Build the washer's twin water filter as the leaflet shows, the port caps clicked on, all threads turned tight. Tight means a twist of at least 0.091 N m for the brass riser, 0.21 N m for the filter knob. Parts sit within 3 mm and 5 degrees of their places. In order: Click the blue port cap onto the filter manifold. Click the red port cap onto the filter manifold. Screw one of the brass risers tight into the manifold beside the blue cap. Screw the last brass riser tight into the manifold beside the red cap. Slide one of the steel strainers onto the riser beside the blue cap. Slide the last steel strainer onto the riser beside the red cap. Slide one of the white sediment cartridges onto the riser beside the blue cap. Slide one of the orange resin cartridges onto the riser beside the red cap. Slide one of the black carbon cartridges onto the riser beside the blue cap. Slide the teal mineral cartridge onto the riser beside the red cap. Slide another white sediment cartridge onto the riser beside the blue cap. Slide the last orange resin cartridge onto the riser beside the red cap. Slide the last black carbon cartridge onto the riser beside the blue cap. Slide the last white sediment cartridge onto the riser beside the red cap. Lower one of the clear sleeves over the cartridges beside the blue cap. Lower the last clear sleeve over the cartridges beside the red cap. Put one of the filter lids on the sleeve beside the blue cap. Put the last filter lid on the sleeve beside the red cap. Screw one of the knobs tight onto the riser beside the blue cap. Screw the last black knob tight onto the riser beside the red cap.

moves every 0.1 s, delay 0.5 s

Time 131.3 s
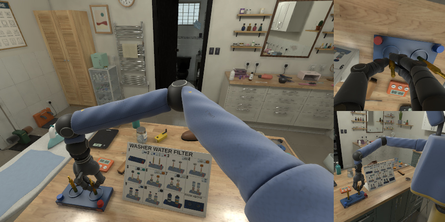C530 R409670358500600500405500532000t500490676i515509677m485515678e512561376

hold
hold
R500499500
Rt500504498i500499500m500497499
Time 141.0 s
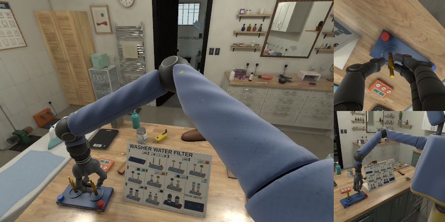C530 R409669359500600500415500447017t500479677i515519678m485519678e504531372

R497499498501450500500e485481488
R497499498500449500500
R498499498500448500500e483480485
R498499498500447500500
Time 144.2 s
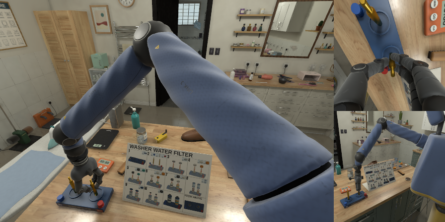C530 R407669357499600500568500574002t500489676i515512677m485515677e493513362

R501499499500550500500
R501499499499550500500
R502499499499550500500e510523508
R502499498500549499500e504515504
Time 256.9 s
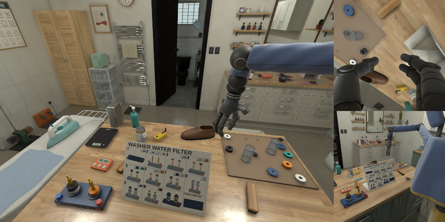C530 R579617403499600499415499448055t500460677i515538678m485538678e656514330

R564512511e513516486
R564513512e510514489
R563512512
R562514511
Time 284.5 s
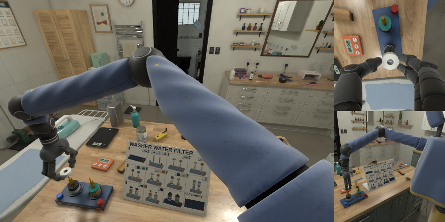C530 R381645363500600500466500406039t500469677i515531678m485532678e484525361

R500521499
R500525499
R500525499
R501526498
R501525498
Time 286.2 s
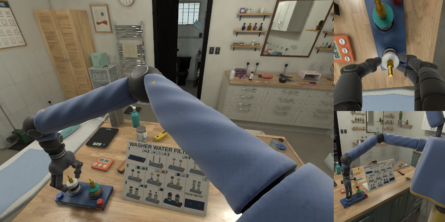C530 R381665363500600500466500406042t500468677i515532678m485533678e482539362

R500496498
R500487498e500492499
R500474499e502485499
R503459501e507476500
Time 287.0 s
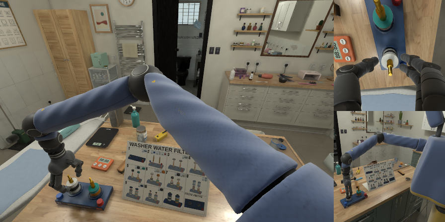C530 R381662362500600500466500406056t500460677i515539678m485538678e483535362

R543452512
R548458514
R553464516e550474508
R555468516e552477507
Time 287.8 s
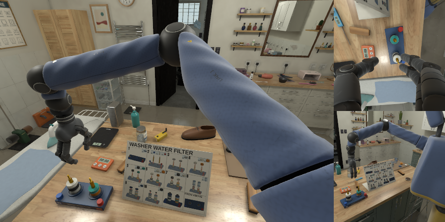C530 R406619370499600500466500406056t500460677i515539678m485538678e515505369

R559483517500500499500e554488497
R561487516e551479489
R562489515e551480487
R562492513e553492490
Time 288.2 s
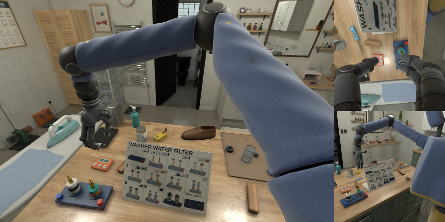C530 R430608378499600500466500406056t500460677i515539678m485538678e539493368

R562495513e554500492
R563498512e554503491
R563500511e553505489
R562504509e552508488
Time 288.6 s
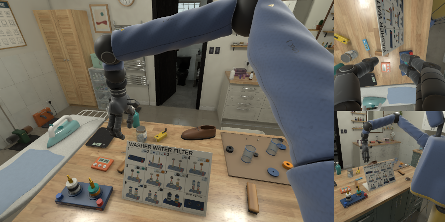C530 R457601386499600500466500406056t500460677i515539678m485538678e564485365

R562505508e551510487
R562507507e550512485
R563509507e549514484
R562511506e548516483
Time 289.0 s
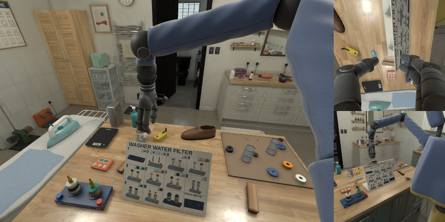C530 R488600393499600500466499406056t500460677i515539678m485538678e589485360

R562513506e546518482
R562516505e544519480
R561516504e543520479
R561516503e541522479
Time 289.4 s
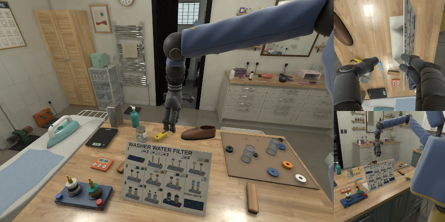C530 R513603397499600500466499406056t500460677i515539678m485538678e612490353

R561518502e539523478
R560520502e536524478
R558520502e536530478
R557520502501500498500e535533478
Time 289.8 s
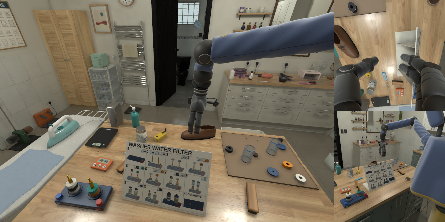C530 R540610400499600499466499406056t500460677i515539678m485538678e633498344

R558522501e532530477
R559524500e530528475
R559524500e527527475
R559524500e524526476
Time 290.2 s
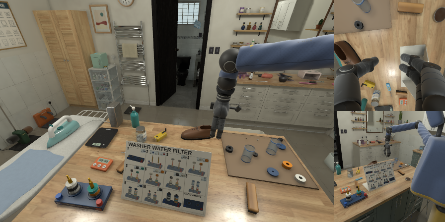C530 R570620402499600499466499406056t500460677i515539678m485538678e650509333

R559523501e522526477
R559524501e519526479
R559524500e517524479
R559524500e514521481
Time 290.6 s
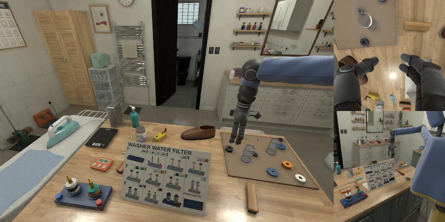C530 R593630403499600499467499406056t500460677i515539678m485538678e664522322

R559523501e512519483
R559523501e509517487
R559523501e507514489
R559523501e505511492
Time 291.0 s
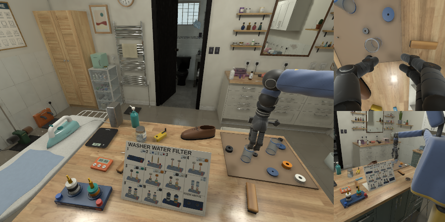C530 R619642404499600499467499406056t500460677i515539678m485538678e673533312

R559523501
R556523501
R553525501
R539522501
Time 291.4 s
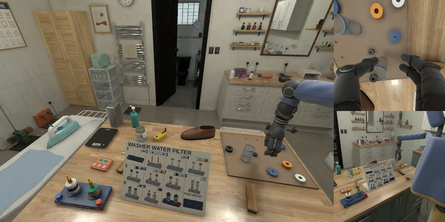C530 R646654405499600499467499406056t500460677i515539678m485538678e677541305

R522520501e496508510
R509513501501499499500e497510508
R503505499
hold
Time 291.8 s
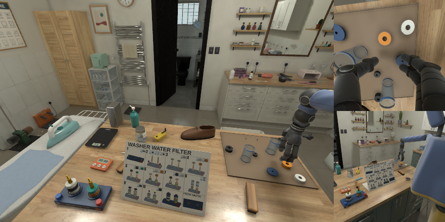C530 R671665406499600499467498406056t500460677i515539678m485538678e678545304

hold
hold
hold
hold
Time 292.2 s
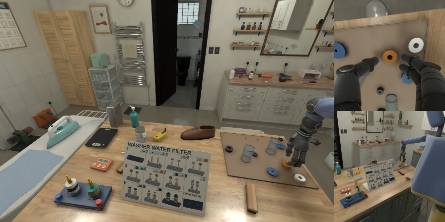C530 R681674406499600499467499405056t500460677i515539678m485538678e678548304

hold
R498497499
hold
hold
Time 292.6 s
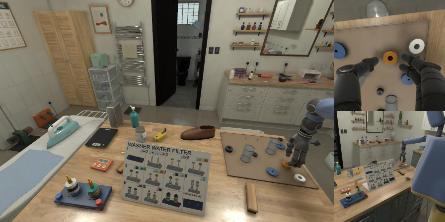C530 R681674406500600500467499405056t500460677i515539678m485538678e678548304

R499498498
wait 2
R498503498
R497511498e497506508
R497515498e496509509
R499517498e497509509
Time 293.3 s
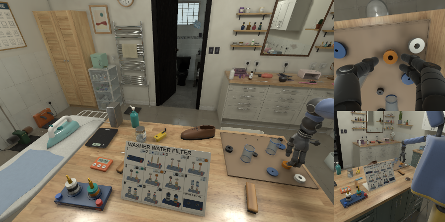C530 R680674406500600500467500405056t500460677i515539678m485538678e678548304

R499514499e496507509
R499510498e496505508
R498505498e497504506
hold
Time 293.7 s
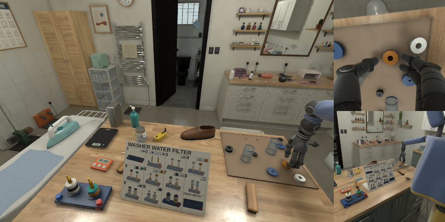C530 R680678406500600499467499405056t500460677i515539678m485538678e678550305

hold
Rt500502500i500498500m500498500
Rt500506500i500494500m500495500
Rm500495500
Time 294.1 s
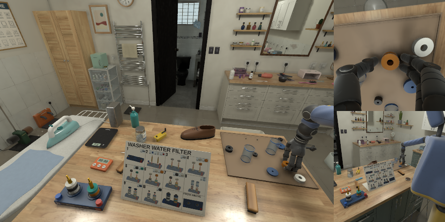C530 R680684406500600499467499405056t500460677i515539678m485538678e677552306

Rt500506500i500494500m500495500
Rt500506500i500494500m500495500
Rt500506500i500494500m500495500
Rt500501500i500499500m500495500
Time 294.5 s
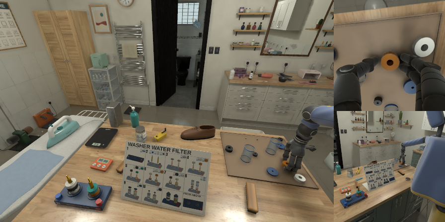C530 R680684406500600500467500405052t500462677i515537678m485537678e677552306

Rt500503499i500497499m500499500
Rt500507498i500494498m500497499
Rt500511497i500492498m500495498
Rm500494498
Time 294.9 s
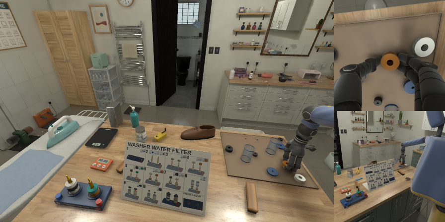C530 R680684406500600500467500405041t500468677i515532679m485531678e677552306

Ri500492498
hold
hold
R499487498
R496475498
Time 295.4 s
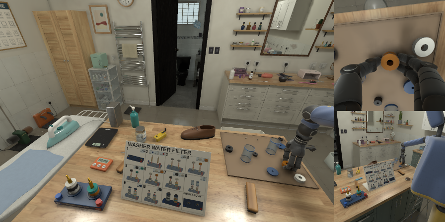C530 R680684406500600500467500405039t500469677i515531678m485530678e677552306

R486464497
R474455498t500511497i500491498m500493499
R461454497
R451457496
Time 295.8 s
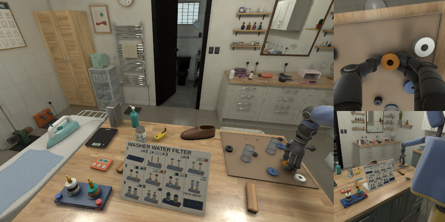C530 R680682406500600500467500405039t500469677i515531678m485530678e678552305

R444463496m500493498
R441467496
R441472496
R442475496e491485517
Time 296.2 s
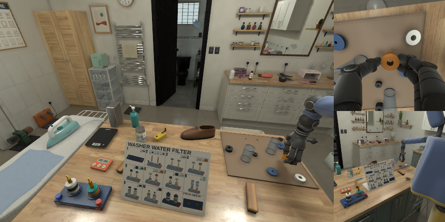C530 R669665406500600501467501405039t500469677i515531678m485530678e680551300

R441475495e489479520
R437473495e488477521
R437474495e486477523
R437475495499499501500e483478526
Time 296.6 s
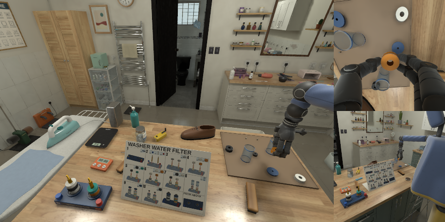C530 R642649404501600501467501405039t500469677i515531678m485530678e679549303

R437475495e481478527
R436474495e479478528
R436474495e478479528
R436474495e475478529
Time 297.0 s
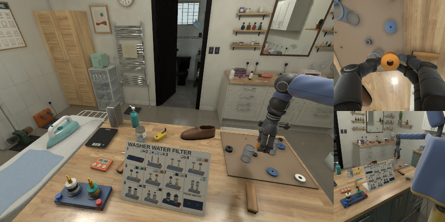C530 R620640402501600501467501405039t500469677i515531678m485530678e674539311

R438476495e472474529
R439476495e469466527
R439475495e466465526
R438476494500499501500e462462524
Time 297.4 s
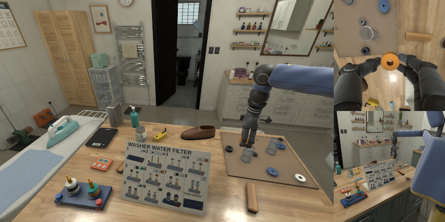C530 R593629400501600500468501405039t500469677i515531678m485530678e665529323

R438477494e460464523
R438477493e459472524
R436478493e459478524
R436479493e457482524
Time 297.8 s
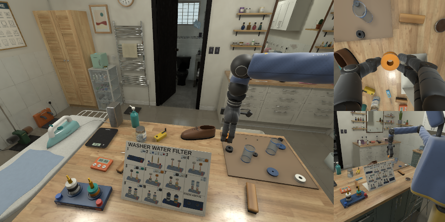C530 R564618398501600500468500405039t500469677i515531678m485530678e651514335

R436480492e457483522
R436481492499499501500e454484521
R435482491e452486520
R435483490e451488519
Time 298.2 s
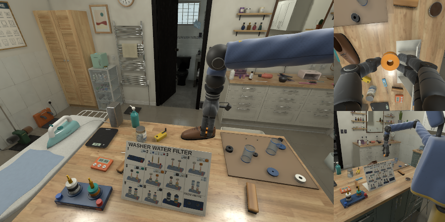C530 R540610396501600501469501405039t500469677i515531678m485530678e632500345

R436485490e451489517
R436487489e449491515
R436490488e448494514
R436492487e447496513
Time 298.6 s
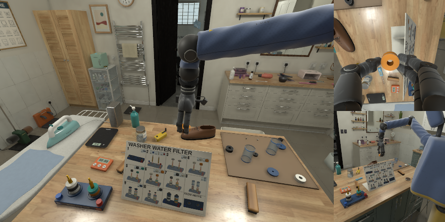C530 R513602392501600500469500405039t500469677i515531678m485530678e610491355

R436496486e446498511
R436500484e445501510
R437505482500499501500e443493502
R438511480e442491499
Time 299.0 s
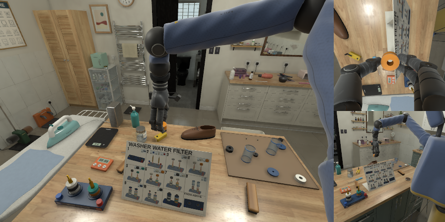C530 R485596388501600500469500405039t500469677i515531678m485530678e586485361

R442518478e445504503
R446525477e450516507
R449533476e451524508
R452536476e451526507
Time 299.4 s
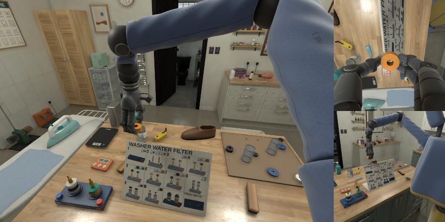C530 R457597381501600499470500405039t500469677i515531678m485530678e560482363

R454540477
R456542478
R462547481
R470550484e464536504
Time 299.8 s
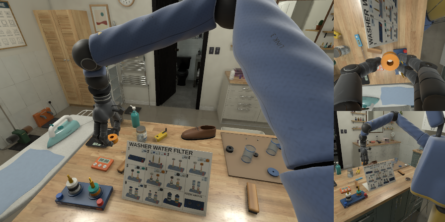C530 R433608372501600499470500405039t500469677i515531678m485530678e535486365

R480545489e476538507
R490536494e488535509
R498522498e495523506
R501509498
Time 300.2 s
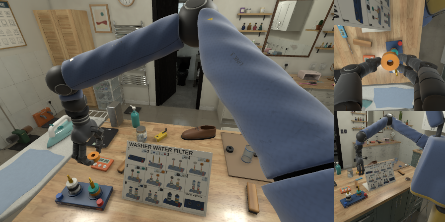C530 R414627362501600499470500405039t500469677i515531678m485530678e514500366

hold
R500499499
hold
hold
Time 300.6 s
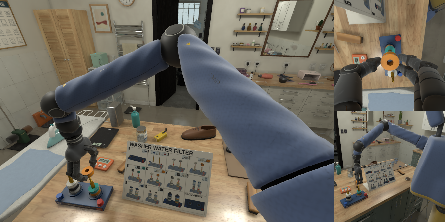C530 R408644359501600499470500405039t500469677i515531678m485530678e507513368

hold
hold
hold
hold
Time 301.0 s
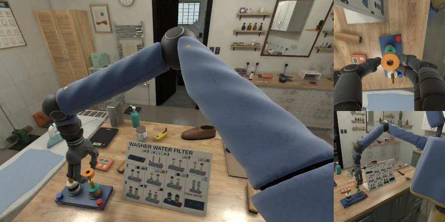C530 R408644360500600500470500405039t500469677i515531678m485530678e507513369

hold
R500499498
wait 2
R499501499
R499511498
R498521497
R498526498
R498527499
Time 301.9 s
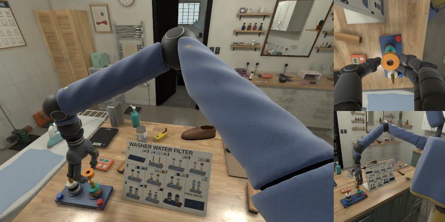C530 R409644359500600500470500405039t500469677i515531678m485530678e507513369

R499527498
R499526498e494518502
R500521498e495513501
R500513499
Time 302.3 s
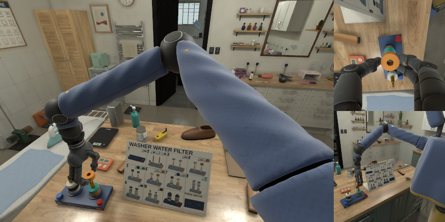C530 R408651359500600500470500405039t500469677i515531678m485530678e505519370

R500507499t500509498
Rt500506499i500495499m500496499
Rt500502500i500498500m500499500
Rt500499500i500501500m500501500
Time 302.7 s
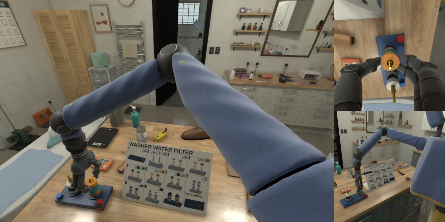C530 R408663359500600499470499405039t500469677i515531678m485530678e503526370

Rt500498500i500502500m500502500
Rt500497500i500503500m500503500
Rt500496500i500504500m500504500
Rt500493500i500506500m500506500
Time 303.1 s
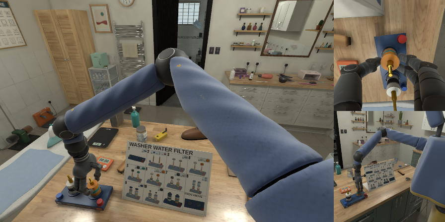C530 R408666359500600500470500405040t500468677i515532679m485530678e503527371

hold
Rt500497499i500502499
R499496498
R499487498
R500475500
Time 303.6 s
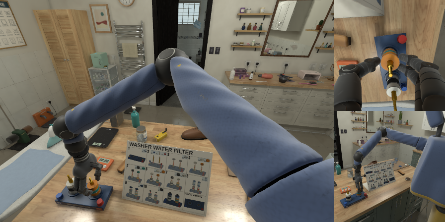C530 R408666359500600500470500405050t500463677i515536679m485535678e503527371

R504459503
R509447507e519466498
R517443514e526462498
R523444520e531464498
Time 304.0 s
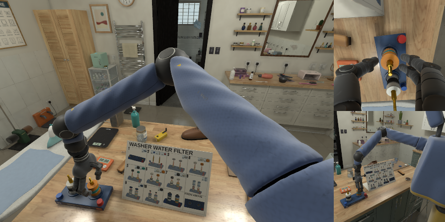C530 R408663359500600500470500405055t500460676i515538678m485538678e503526370

R528448525e534468498
R531451528e536471498
R533453530e537473497
R536456531e537475496
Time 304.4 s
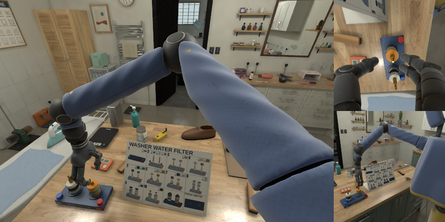C530 R413643363499600500470500405055t500460676i515538678m485538678e512512370

R541462531e539479496
R546469531e542484497
R551479530e544490498
R555486528e546493498
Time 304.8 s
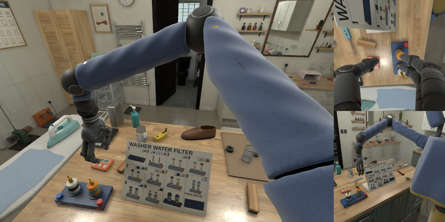C530 R426621375499600500470500404055t500460676i515538678m485538678e529497369

R557493526e547498498
R559498524e548501497
R560504522e547504497
R560508521501500499500e546507497
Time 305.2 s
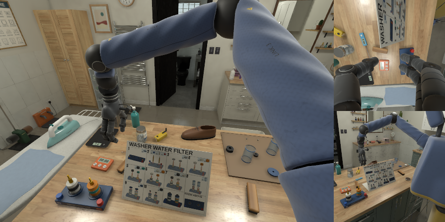C530 R446607390499600499470499405055t500460676i515538678m485538678e549489367

R559510519e544509496
R559512518e543511495
R559514517e542512494
R559517516e541514493
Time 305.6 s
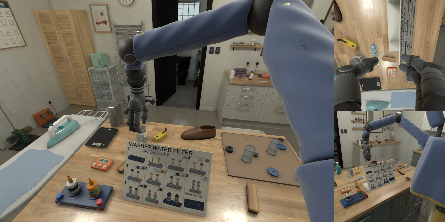C530 R472607401499600499470499405055t500460676i515538678m485538678e571489366

R559518516e539515493
R559519515e538516492
R558520514e536517492
R558521514e536521492
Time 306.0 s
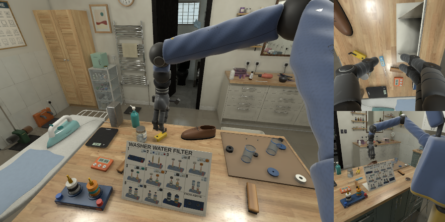C530 R499613410499600500470499404055t500460676i515538678m485538678e592493363

R558521514e539532493
R558521514
R559522514
R558521514
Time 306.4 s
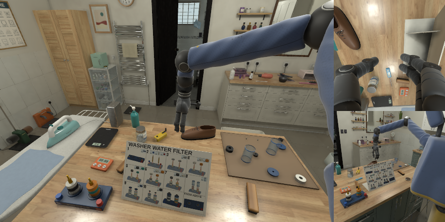C530 R525622418499600499470499404055t500460676i515538678m485538678e609499359

R558522513e528527490
R557522513e526530491
R557524514e522525491
R556527514e516520493
